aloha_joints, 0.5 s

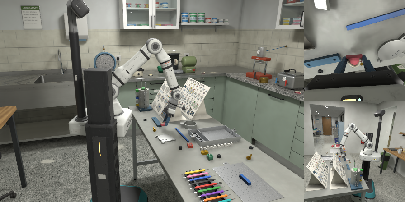R joints 72 41 119 2 40 3, 185 -359 58, -8 32 -94, -97 -23 0, 48. Torso joints 558. Base. Camera -1371 -449 713, 95 11 -30, 12 -99 0
[1.249, 0.722, 2.071, 0.039, 0.690, 0.056, 0.44, 0.558, 0.000, 0.000, 0.000]

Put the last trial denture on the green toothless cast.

[0.993, 0.627, 1.976, 0.126, 0.868, 0.203, 0.35, 0.558, 0.000, 0.000, 0.000]
